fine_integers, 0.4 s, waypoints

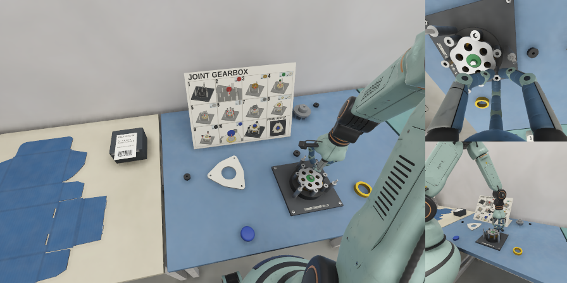R 333 -223 86, 2 0 -100, 75 -66 2, 9, tips 0 -11 146, 11 6 146, -11 7 146. Base. Camera 43 197 700, 59 -11 -80, -18 -98 0
33325,-22308,8550,28560,12822,290,873,0,-1125,14612,1133,636,14626,-1107,653,14593,0,0,0

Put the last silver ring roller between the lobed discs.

33330,-22307,7923,28596,12841,188,0,0,-356,14152,114,19,14017,-162,126,14105,-1,-8,0
